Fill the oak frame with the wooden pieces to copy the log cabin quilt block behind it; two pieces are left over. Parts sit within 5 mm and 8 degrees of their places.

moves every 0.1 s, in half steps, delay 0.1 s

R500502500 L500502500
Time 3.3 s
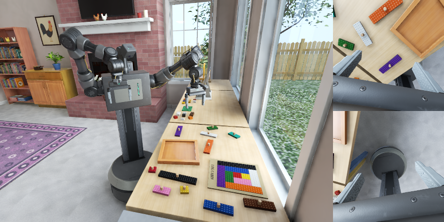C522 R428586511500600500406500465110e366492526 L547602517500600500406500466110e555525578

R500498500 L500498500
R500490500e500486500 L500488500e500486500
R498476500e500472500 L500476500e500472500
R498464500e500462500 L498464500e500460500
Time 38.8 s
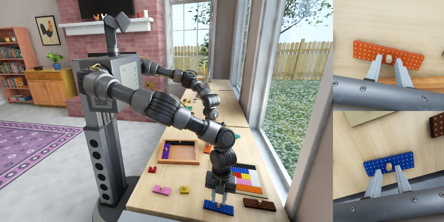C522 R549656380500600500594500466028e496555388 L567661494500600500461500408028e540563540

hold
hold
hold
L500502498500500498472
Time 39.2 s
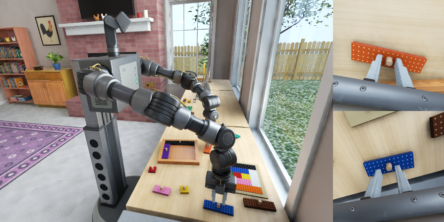C522 R549656380500600500594500466028e496555388 L567662494500600500461500408028e539564540

hold
hold
hold
hold
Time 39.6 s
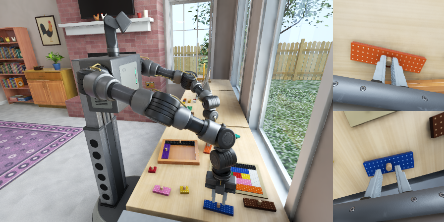C522 R549656380500600500594500466028e496555388 L567662494501600500461500408012e540564540

hold
L496490499500504500500
L491470496500508500500e510470506
L481456488500514500500
L466458478500526502500
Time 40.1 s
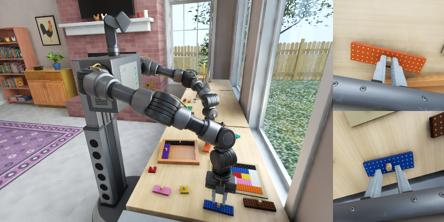C522 R549656380500600500594500466028e496555388 L565656493501600500455500411012e541559541

L456466472500534502500
L453476468500536500500
R500502500 L453484468500536500500
L453490470500536500500
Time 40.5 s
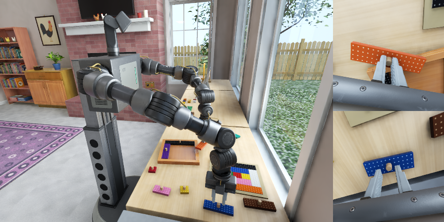C522 R549656380500600500594500466028e496555388 L555650486501600500433500426012e541554539

L453494470500536500500
L453498470500536502500
L453500468500536502500e492488467
L455500468500536500500
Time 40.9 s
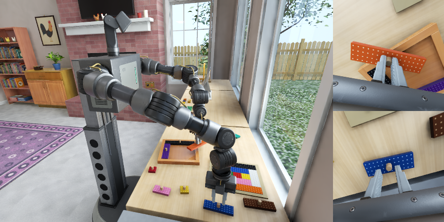C522 R549656380500600500594500466028e496555388 L545649480500600500415500447012e540552533

L453502468500536500500
L453504470500536500500
L453506470500536500500
L453508470500536500500
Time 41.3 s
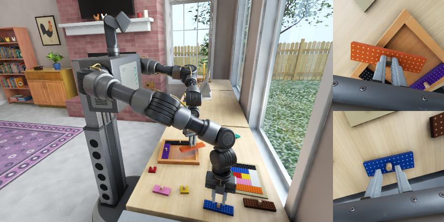C522 R549656380500600500594500466028e496555388 L534650473500600500404500472012e537552526

L453510468500536500500
L453512468500536500500
L458514471500534500500
L463516476500528500500
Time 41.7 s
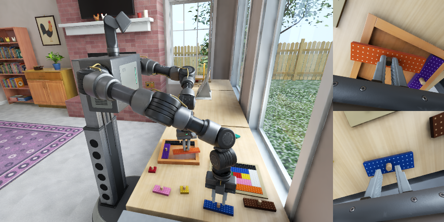C522 R549656380500600500594500466028e496555388 L524652466500600500400500499012e533553518

L470516481500522500500e483500473
L480518486500516500500
L490514492500510500500
hold
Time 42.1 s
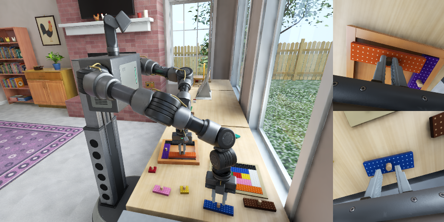C522 R549656380500600500594500466028e496555388 L519655463500600500401500512012e530554514

hold
hold
hold
R500502500 L498502500
R502506501
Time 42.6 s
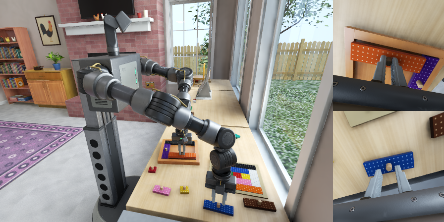C522 R549656380500600500594500466028e496555388 L519655463500600500401500512012e530554514

R503510503 L500504500
R503512503 L500506500
R502514500 L500508500
R500514500 L500510498
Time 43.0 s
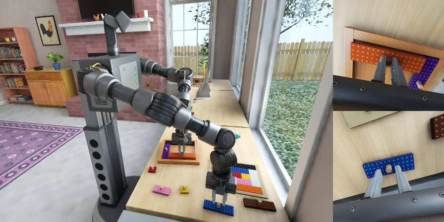C522 R550658381500600500594500466028e497557390 L519656463500600500401500512012e529555513

R498514500 L500512498
R500512500 L500512498e499514502
R500512500 L500510498e499518504
R500512502 L500510500e499516504
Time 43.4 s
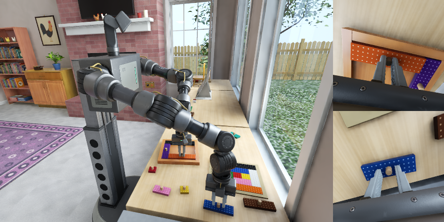C522 R550661380500600500594500466028e497559391 L519658463500600500401500512012e529558514

R500510502 L500508500e499512502
R500506500 Le500504500
hold
hold
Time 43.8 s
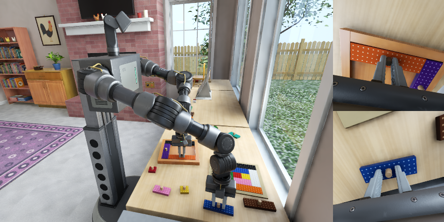C522 R550662381500600500594500466028e497560392 L519659462500600500401500512012e529559514

R500502500500500500472 L500502500500500500516
hold
hold
hold
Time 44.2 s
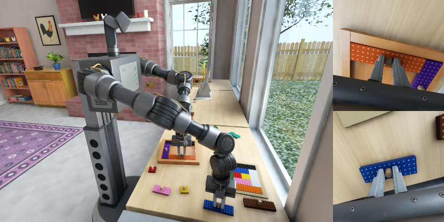C522 R550662381500600500594500466012e497560391 L519659462500600500401500512028e529559514

hold
R498490509 L503488503500502500500
R495472522 L507466511500504500500
R488462544500498500500 L519448528500510500500
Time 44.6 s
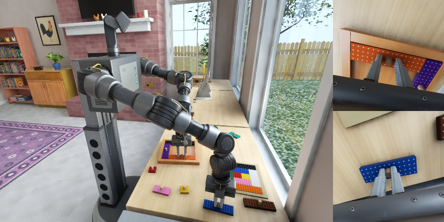C522 R549660382500600500594500466012e496557389 L520657463500600500401500513028e530557515

R479460571500496500500 L536440553500520500500
R473466591500494500500 L549450572500526500500
R471474600500494500500 L560464584500530500500
R470482602502494501500e508478506 L565478589500534500500e535456584
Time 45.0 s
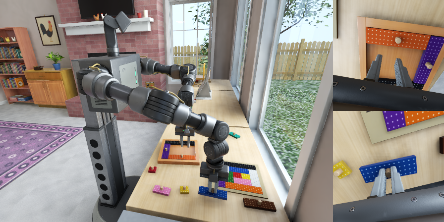C522 R545652398501600499595499469012e495550385 L528645475501600500404501529028e539546530

R472486602502494501500 L564486589500534500500
R471488600500494500500 L563492587500534500500
R470490602500494500500 L564498589500534500500
R470492602500494502500 L564502591502534500500
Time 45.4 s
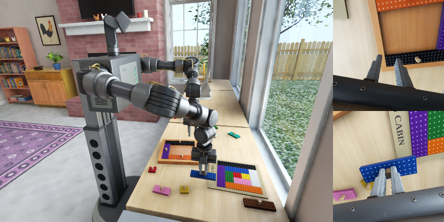C522 R539649420501600500596499473012e498548389 L543642494501600499415501552028e545540549

R470494604500494502500 L566504591502534500500e510478572
R472498602500494500500 L564508589500534500500e504478565
R470498602502494500500 L565510589500534500500e502488565
R470500602500494500500 L564512589500534500500
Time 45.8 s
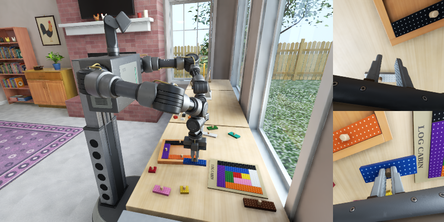C522 R532647443500600500597500477012e504549400 L557643514501600500431501573028e546536564

R470502602500494500500e526508570 L564514589500534500500e498512566
R472504604500494500500e526502578 L565516587500534500500e495526561
R472508602500494502500 L564522589502534500500e494526551
R470510602500494502500 L563524587502534500500e492526541
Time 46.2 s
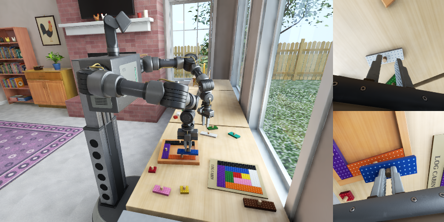C522 R526648466500600500598499482012e509551417 L572646533500600500452500588028e545541577

R471512600502494500500 L563526585500534500500e492528535
R475518591501494498500 L557528581500532498500e494528526
R476524578500496500500 L549530570500528498500e496530516
R483524556500498500500 L537528550500520500500e496528501
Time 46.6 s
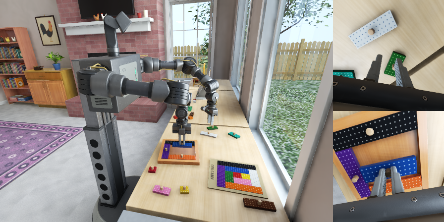C522 R520651487500600500599500486012e511555435 L585651552500600500474500597028e544547582

R490526533500498500500 L524528531502512500500e495530497
R496520516 L512520514501506498500e498522500
Le500510502
hold
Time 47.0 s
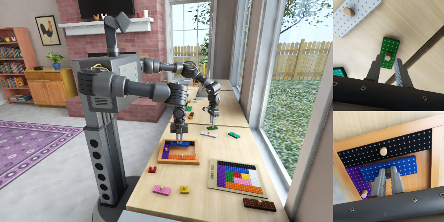C522 R519655493500600500599500487012e511559440 L589656558500600500483500598028e544552582

hold
hold
L501504498
R498504499 L501508498
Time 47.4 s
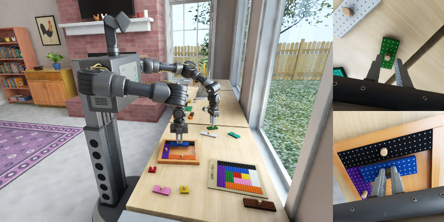C522 R519655493500600500599500487012e511559440 L589656558501600500482500598028e544552582

R498506499 L499512496
R498510500 L500514498
R500510500 L500514500
R500510500 L500512500
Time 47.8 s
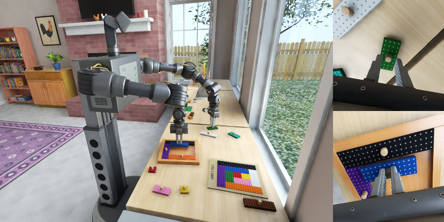C522 R518656493500600500599500487012e510560440 L590658557501600500482500598028e544554581

R500510500 L500512500
R499510502 L500512500
R499510502 L500512500
R498512500 L500514500
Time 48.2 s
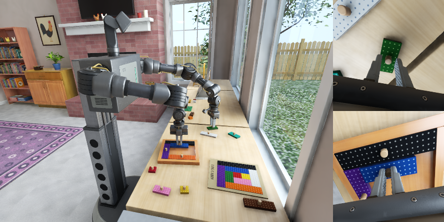C522 R518658493500600500599500487012e510561441 L590661557501600500482500598028e543556580

hold
hold
hold
hold
hold
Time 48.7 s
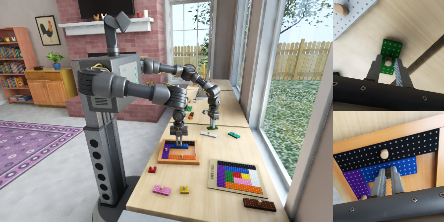C522 R518659493500600500599500487012e510562441 L590662557501600500482500598028e543557579

hold
hold
hold
R500502500500498500516 L500502500500500500472
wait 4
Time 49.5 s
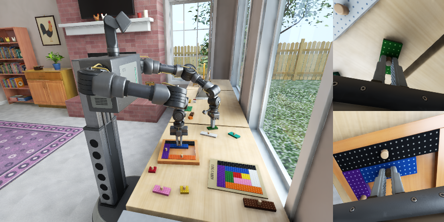C522 R518659493500600500599500488013e510562441 L590662557501600500482500598012e543557579

hold
R498496499 L495494495
R496480493500502500500 L484480485500494500500
R493466479 L470466472500486500500
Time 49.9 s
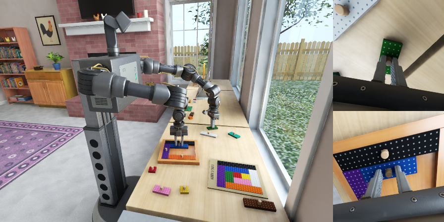C522 R518658493500600500599500488028e510560440 L589661557501600500482500598012e543555581

R487460458500502500500 L451460452500478500500
R483462438500504500500 L435462438500472502500
R477470425500506500500 L427468432500470502500
R473478418500506500500 L426472428500468500500
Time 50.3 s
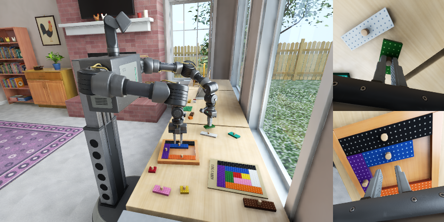C522 R515649483501600500599499485028e510555426 L577652546501600500465500594012e543550585

R473484416500506500500e487482415 L424478426498466500500
R475490416500506500500e484478418 L424482428499466502500
R472494414500506502500e477484417 L424482426500466502500
R472496414500506502500 L424484426500466500500
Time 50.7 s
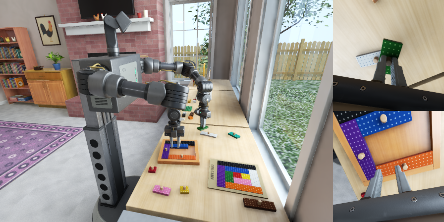C522 R509646465501600500598499481028e506551408 L561647530500600500442500582012e544551580

R474498414500506500500 L424488426500466500500e506504451
R472502414500506500500 L422490427500464502500e507496438
R473504416498506500500 L422492427500466502500e507486428
R473506416498506500500 L422494427500466500500e504482419
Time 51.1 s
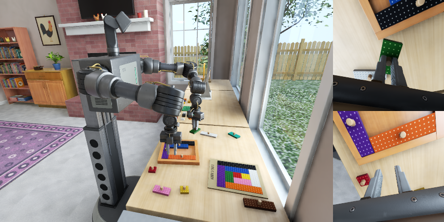C522 R503645446501600500597499476028e498550389 L544644514500600500423500564012e545550567

R473508416500506500500 L424496426500464500500e500486416
R473512416500506502500 L424500428500464502500e493500415
R473514416500506502500 L422504427498466500500e488500410
R473518418500506500500 L422512427498466500500e482498403
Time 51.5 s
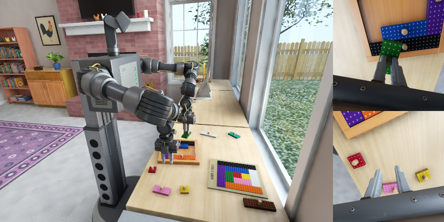C522 R497647427500600500596500472028e485550373 L527643498500600500409500542012e544549547

R474522422500506500500 L424518428500466500500e474514403
R478524429500506500500 L430526435500468500500e471530419
R484526442 L444536448500474500500e472538437
R487528458498502500500 L460542463498482500500e474540453
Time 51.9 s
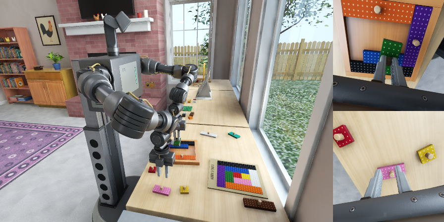C522 R491651411500600501595500467028e471552361 L511648483501600500402501519012e538555529

R492528475498502500500 L478540479498490500500e484530477
R498522490 L492532492
hold
R500504500 L500504502500500500500
